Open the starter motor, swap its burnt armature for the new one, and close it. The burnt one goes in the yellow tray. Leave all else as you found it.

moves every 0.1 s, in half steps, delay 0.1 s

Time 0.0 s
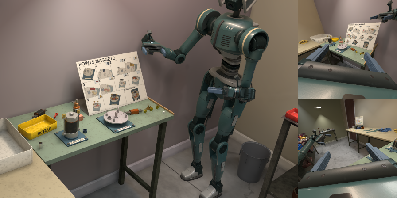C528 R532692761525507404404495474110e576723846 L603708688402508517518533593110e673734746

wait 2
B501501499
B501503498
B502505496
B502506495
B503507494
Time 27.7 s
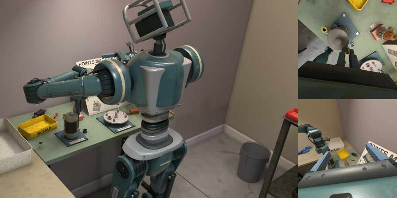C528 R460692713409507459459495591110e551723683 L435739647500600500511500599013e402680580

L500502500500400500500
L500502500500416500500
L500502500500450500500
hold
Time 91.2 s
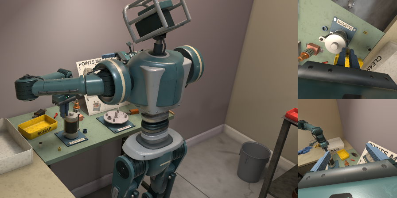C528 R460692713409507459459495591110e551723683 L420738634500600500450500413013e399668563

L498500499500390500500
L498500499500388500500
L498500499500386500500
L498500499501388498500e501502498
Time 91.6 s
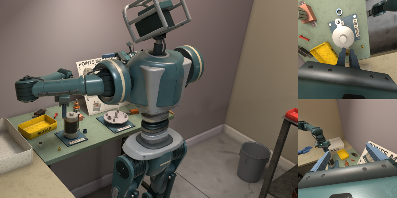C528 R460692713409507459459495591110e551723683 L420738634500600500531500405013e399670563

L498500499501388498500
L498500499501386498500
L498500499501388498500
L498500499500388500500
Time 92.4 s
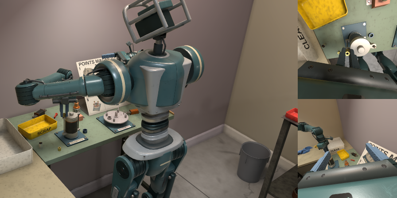C528 R460692713409507459459495591110e551723683 L420738634500600500591500540013e400672563

L500500500500388500500
L500500500500388500500
L500500500500386500500
L500500500500388500500e501502498
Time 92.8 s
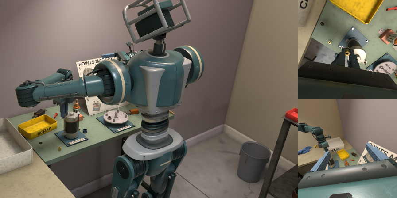C528 R460692713409507459459495591110e551723683 L420738634500600500531500595013e400674562

L500500500500390500500
L500500500500392500500
L500500500500398500500
L500502500500414500500
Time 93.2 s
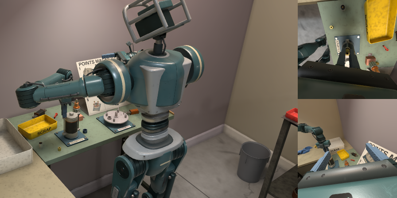C528 R460692713409507459459495591110e551723683 L420738634500600500451500587013e401676562

L500502500500450500500
L500502500500482500500
hold
hold
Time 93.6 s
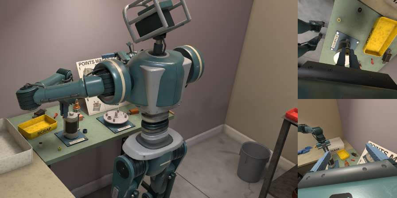C528 R460692713409507459459495591110e551723683 L420738634500600500420500560013e401677562

L500502500500502500510
L500502500500502500508
hold
hold
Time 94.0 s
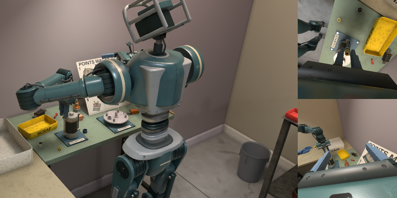C528 R460692713409507459459495591110e551723683 L420738634500600500420500560021e401677562

L500498500500506500500
L500498500500534500500
L500500500500568500500
L500500500500594500500e497488503
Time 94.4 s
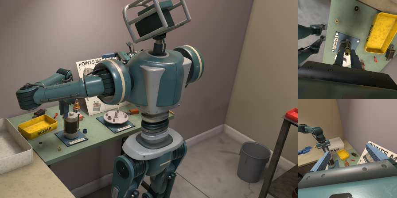C528 R460692713409507459459495591110e551723683 L420738634500600500432500573021e401677562

L500500500500606500500
L500500500500610500500
L500500500500612500500
L500498500502612501500
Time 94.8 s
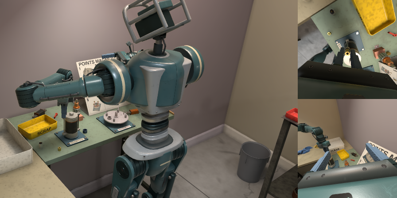C528 R460692713409507459459495591110e551723683 L420738634500600499504500600021e400675562

L500498500502612501500e497486501
L500500500500612500500
L500500500500612500500
L500500500500612500500
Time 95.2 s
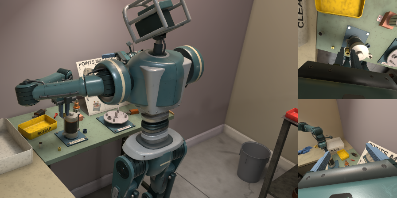C528 R460692713409507459459495591110e551723683 L420738634500600500577500564021e400673562

L500500500500612500500
L500500500500612500500
L500500500500610500500
L498498499500602500500e498490504
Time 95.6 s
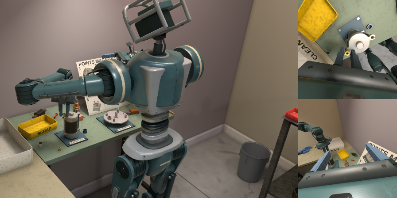C528 R460692713409507459459495591110e551723683 L420738634500600500599500486021e400672563

L500500500500586500500
L500500500500550500500
hold
L500500500500502500500
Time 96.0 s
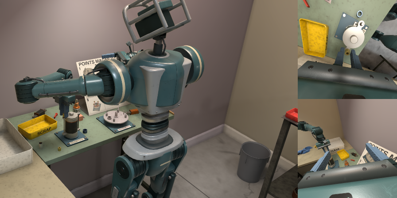C528 R460692713409507459459495591110e551723683 L420738634500600500580500440021e399671563

hold
L500500500500500500480
hold
hold
hold
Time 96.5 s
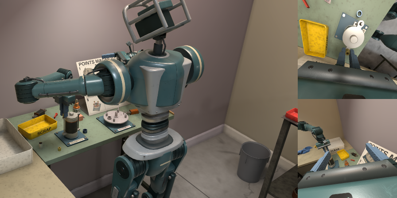C528 R460692713409507459459495591110e551723683 L420738634500600500580500439013e399671563

L500500500500494500500
L500500500500470500500
L500500500500442500500
L500500500500416500500
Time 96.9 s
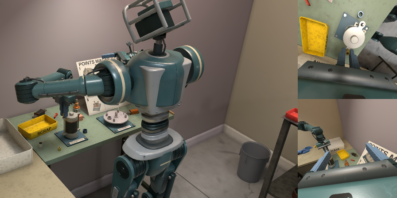C528 R460692713409507459459495591110e551723683 L420738634500600500585500447013e399671563

L500500500500398500500e500500500
L500500500500390500500
L500500500500388500500
L500500500500388500500
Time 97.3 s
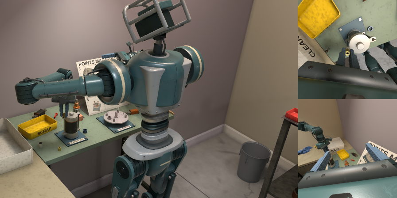C528 R460692713409507459459495591110e551723683 L420738634500600500599500516013e400672563

L500500500500388500500
L500500500500388500500
L500500500500388500500e501504498
L498500499500388500500
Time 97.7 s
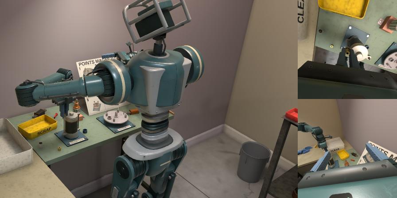C528 R460692713409507459459495591110e551723683 L420738634500600500555500584013e400674562

L498500499500388500500
L498500499500386500500
L498500499500390500500
L498500499500404500500e501502498
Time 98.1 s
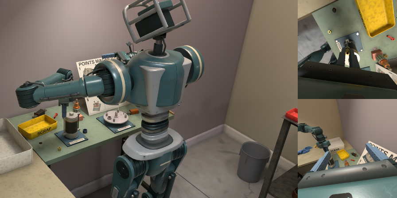C528 R460692713409507459459495591110e551723683 L420738634500600500475500597013e400675562

L498500499500426500500
L498500499500458500500
L498500499500486500500
hold
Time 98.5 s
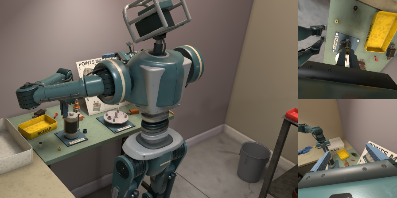C528 R460692713409507459459495591110e551723683 L420738634500600500428500569013e401676562

hold
L498498499
L498494499
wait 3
L498494499500502500510
L498494499500502500508
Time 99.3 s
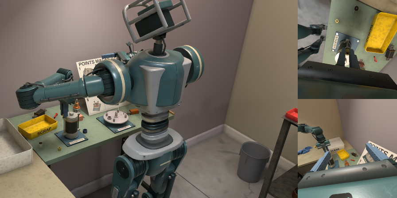C528 R460692713409507459459495591110e551723683 L420738634500600500427500568013e401676562

hold
hold
L502500501500518500500
L500500500500552500500
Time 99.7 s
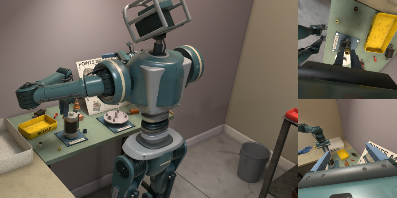C528 R460692713409507459459495591110e551723683 L419737634500600500427500569021e401676562

L500500500500582500500
L500500500500600500500
L500502500500608500500
L500502500500612500500e497488503
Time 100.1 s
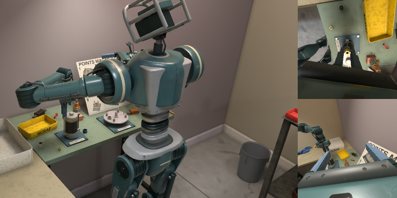C528 R460692713409507459459495591110e551723683 L420737634500600500473500596021e400675562

L500502500500614500500
L500500500500614500500
L500500500500612500500
L500500500500612500500
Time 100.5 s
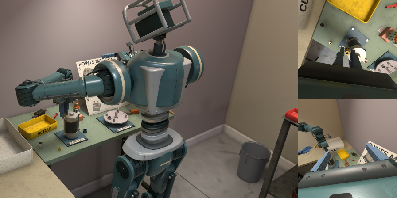C528 R460692713409507459459495591110e551723683 L420737634500600500554500584021e400673562

L500502500500612500500
L500502500500612500500e497488501
L500500500500612500500
L500500500500612500500
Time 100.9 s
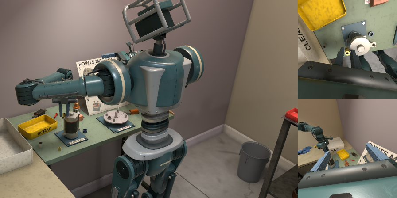C528 R460692713409507459459494591110e551723683 L420738634500600500599500516021e400672563

L500500500500606500500
L500500500500594500500
L500500500500568500500
L500502500500532500500
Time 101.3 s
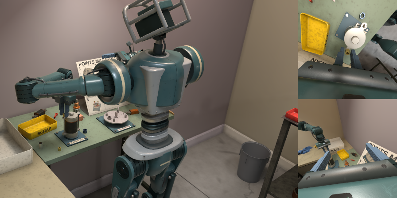C528 R460692713409507459459495591110e551723683 L420738634500600500582500442021e399671563

hold
L500500500
hold
L500500500500500500480
hold
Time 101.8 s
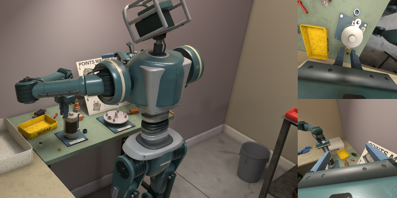C528 R460692713409507459459495591110e551723683 L420738634500600500573500431021e399671563

hold
hold
L500500500501480498500
L500500500501448498500
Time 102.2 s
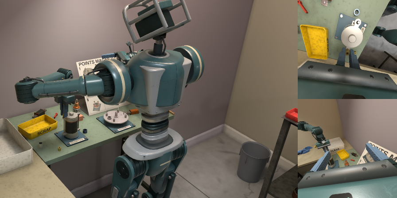C528 R460692713409507459459495591110e551723683 L420738634500600500573500431013e399671563

L500500500500418500500e500500500
L500500500500400500500
L500500500500390500500
L500500500500388500500
